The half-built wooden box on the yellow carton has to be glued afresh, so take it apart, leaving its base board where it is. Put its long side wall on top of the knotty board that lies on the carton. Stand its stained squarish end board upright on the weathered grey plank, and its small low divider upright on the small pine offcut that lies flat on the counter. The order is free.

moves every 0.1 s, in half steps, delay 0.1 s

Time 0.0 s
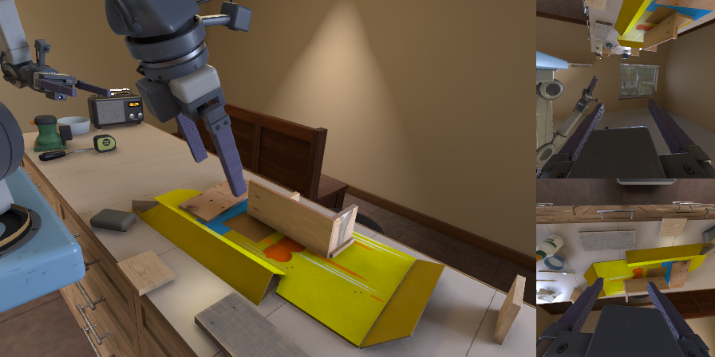C523 R489538345524590537435486575080e410444321 L400535444591507458541512591080e349464440

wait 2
L504508500507504501500
L512518501516510501500
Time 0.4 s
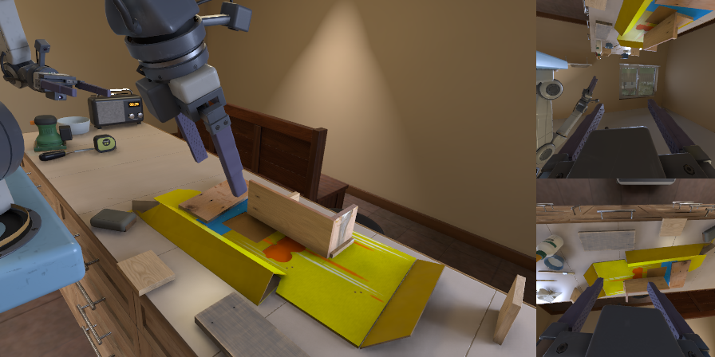C523 R489538345524590537435486575080e410444321 L401535444590508458541511591080e349464440

L521534501528518503500
L528548503541526503500
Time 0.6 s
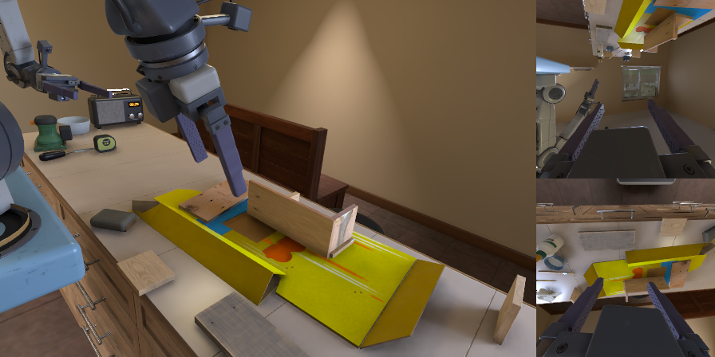C523 R489538345524590537435486575080e410444321 L402537444589510456544507590080e350464440

L535560504554534501500
L544572508564544501500
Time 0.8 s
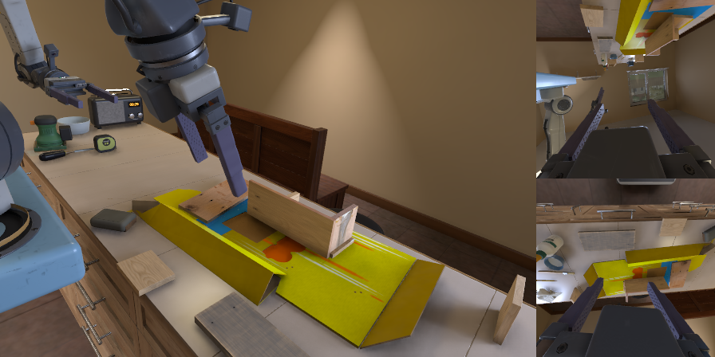C523 R489538345524590537435486575080e410444321 L405543444583519448554492584080e355466443

L552582513573554497500
L563588517583562492500
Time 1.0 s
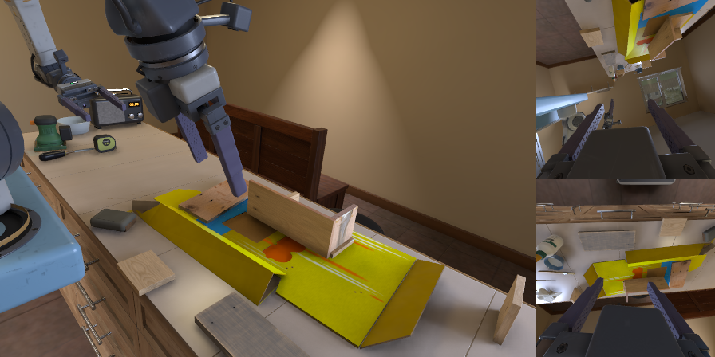C523 R489538345524590537435486575080e410444321 L409550445575531441566475571080e361467445

L575594523590572485500
L588594527595582478500
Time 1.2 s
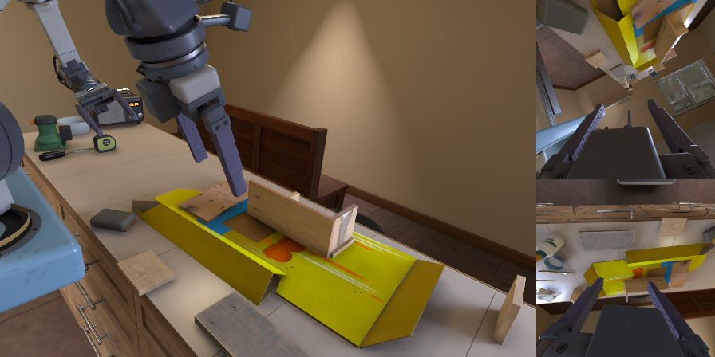C523 R489538345524590537435486575080e410444321 L414556446566541437575460553080e365468445

L605592531597590472500
L621586532597596466500
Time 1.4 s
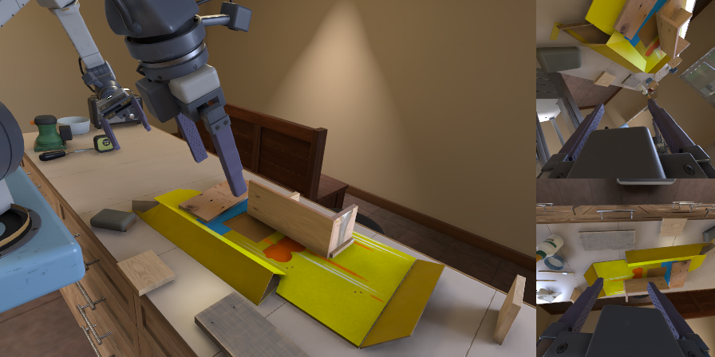C523 R489538345524590537435486575080e410444321 L424566450550559436580441508080e379472446

L640578530595602462500
L655566525593608459500
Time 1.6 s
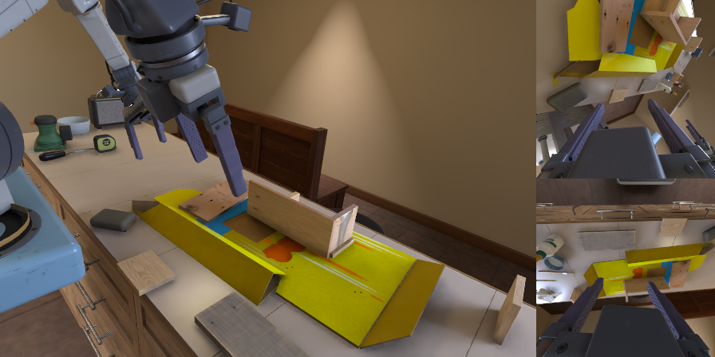C523 R489538345524590537435486575080e410444321 L433572452541569440573436476080e384473445

L670552514590610456500
L681538499585608456500
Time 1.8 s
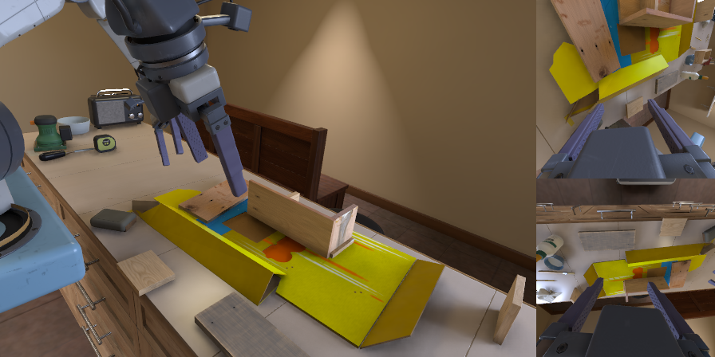C523 R489538345524590537435486575080e410444321 L451579454529582452542443429080e400478440

L685524484579606456500
L684512469573600457500
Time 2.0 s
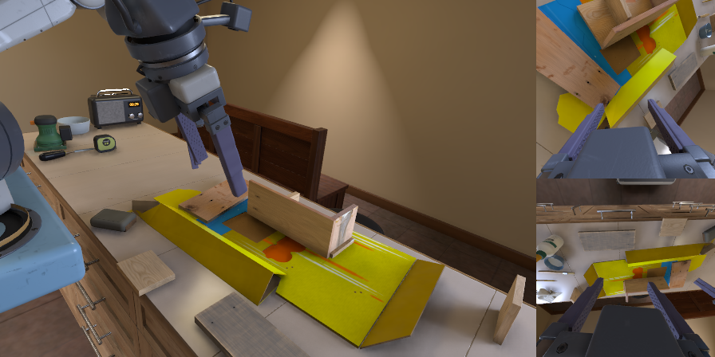C523 R489538345524590537435486575080e410444321 L467582453527589464508460409080e409480435

L676500456565594459500
L661492447557584462500
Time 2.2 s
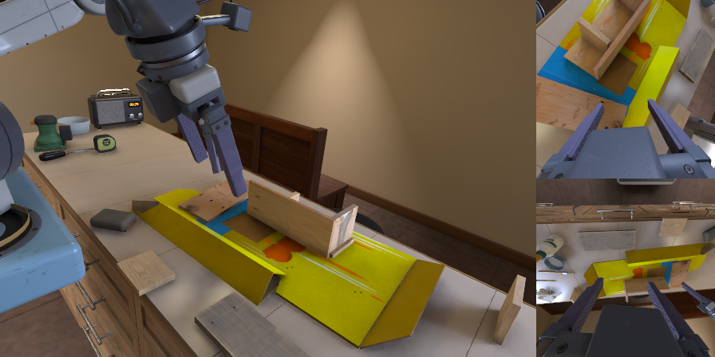C523 R489538345524590537435486575080e410444321 L483582450529592474476481405080e417483429

L643486442551572467500
L619484442542560472500
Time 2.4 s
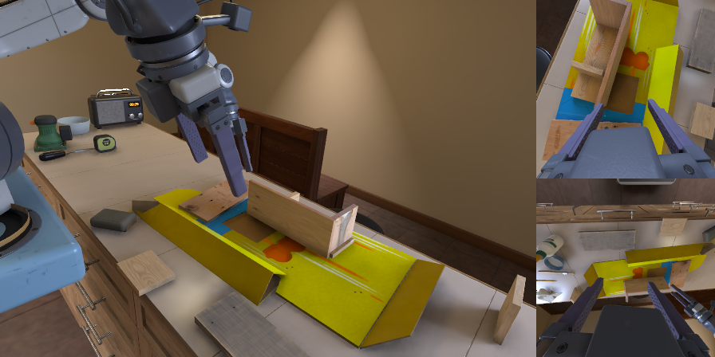C523 R489538345524590537435486575080e410444321 L494582446532593480457495410080e419484426

L593484448534548478500
L565488461523534483500
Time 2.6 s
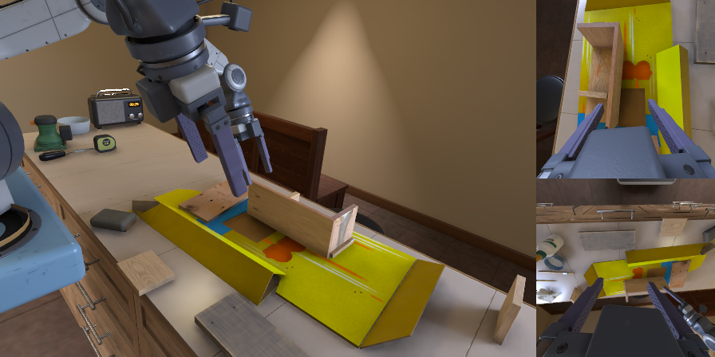C523 R489538345524590537435486575080e410444321 L506580439537592486439513422080e425486419

L539492475513520490500
L519494489506508495500
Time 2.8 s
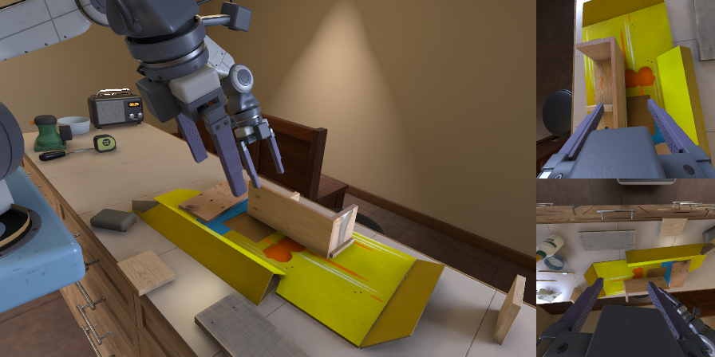C523 R489538345524590537435486575080e410444321 L510579437539591488434519427080e426486417

hold
hold
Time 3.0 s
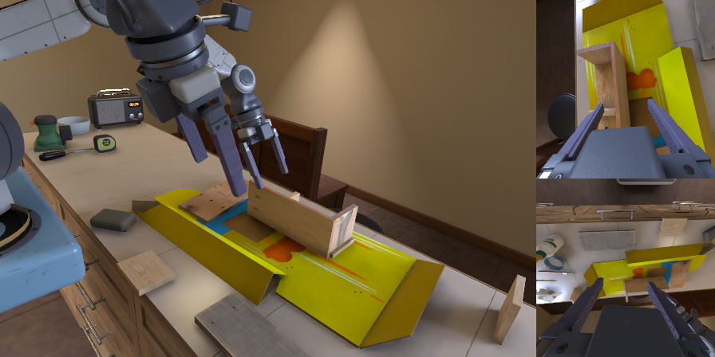C523 R489538345524590537435486575080e410444321 L511579436540591488433521429080e427487416

hold
L505514497
L512528497
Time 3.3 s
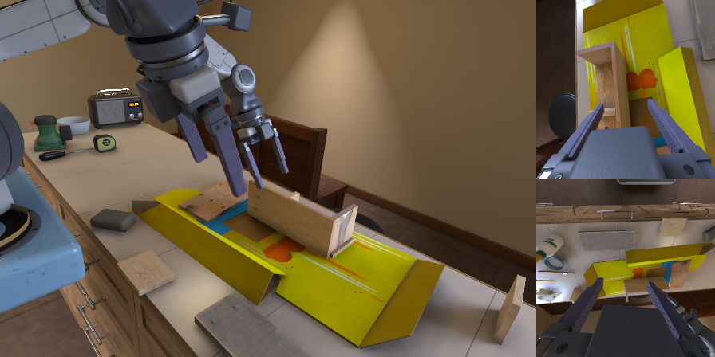C523 R489538345524590537435486575080e410444321 L511579436540591489433521429080e427487416

L523552492
L531564490
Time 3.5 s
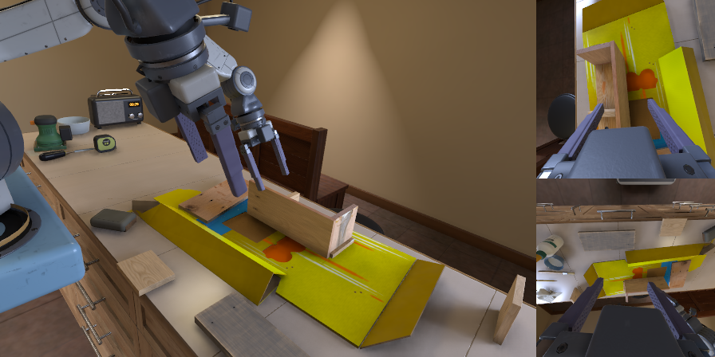C523 R489538345524590537435486575080e410444321 L513582436540591489433521429080e429490416

L531568490
L529562491
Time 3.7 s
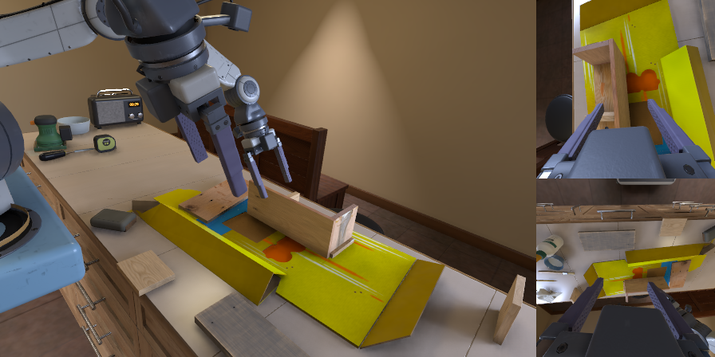C523 R489538345524590537435486575080e410444321 L515588435540591488433521429080e431496416

L522546494
L514530496
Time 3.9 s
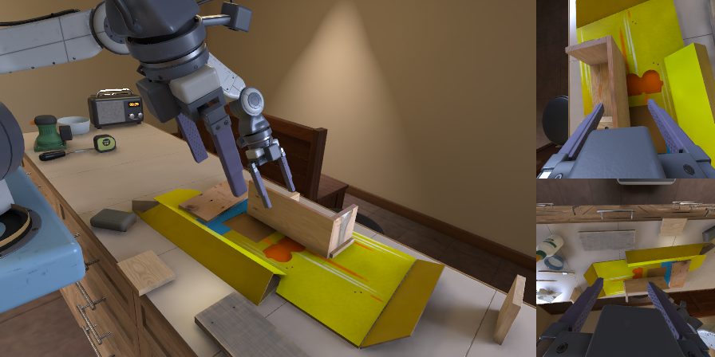C523 R489538345524590537435486575080e410444321 L518593434540591488433521429080e433501416

L506514499
L502506499
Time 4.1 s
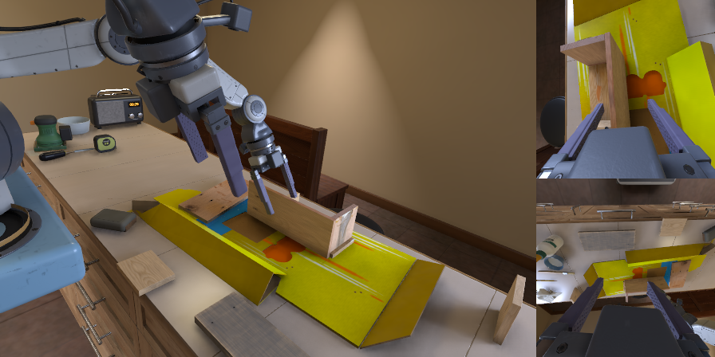C523 R489538345524590537435486575080e410444321 L519596434540591489433521429080e434503416

hold
L500500500500500500460
